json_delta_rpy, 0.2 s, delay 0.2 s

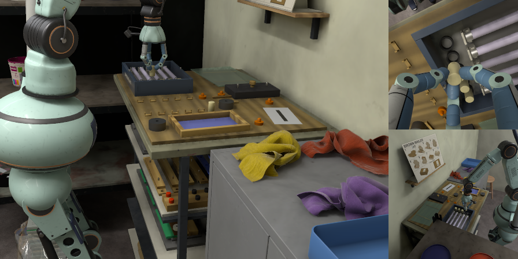R 337 197 113, 0 0 -100, 80 60 0, 15, tips 0 -15 146, 15 9 146, -12 7 146. Base. Camera -3 -1356 495, 29 88 -37, 95 -30 3

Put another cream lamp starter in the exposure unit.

{"arm": {"position": {"x": 1.1, "y": -1.9, "z": -12.0}, "rotation": {"roll": 0.3, "pitch": 0.4, "yaw": -3.2}, "grip": 0.00}}
